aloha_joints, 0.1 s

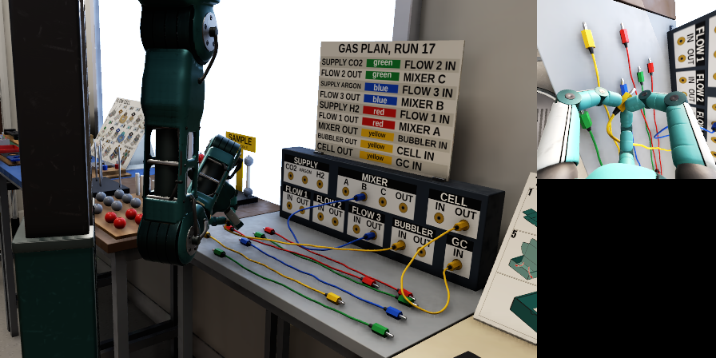R joints -55 -13 134 28 -94 66, 248 299 73, 50 48 -72, 86 -35 37, 10, tips 0 -16 137, 6 3 133, -14 8 137. Torso joints 725. Base. Camera -50 -882 456, 31 93 -22, 95 -31 3
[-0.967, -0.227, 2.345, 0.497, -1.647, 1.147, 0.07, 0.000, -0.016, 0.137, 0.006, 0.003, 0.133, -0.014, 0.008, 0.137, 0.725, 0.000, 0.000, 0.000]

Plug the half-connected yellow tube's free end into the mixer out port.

[-0.977, -0.363, 2.443, 0.465, -1.586, 1.177, 0.00, 0.000, -0.010, 0.133, 0.008, 0.005, 0.135, -0.008, 0.003, 0.132, 0.725, 0.000, 0.000, 0.000]
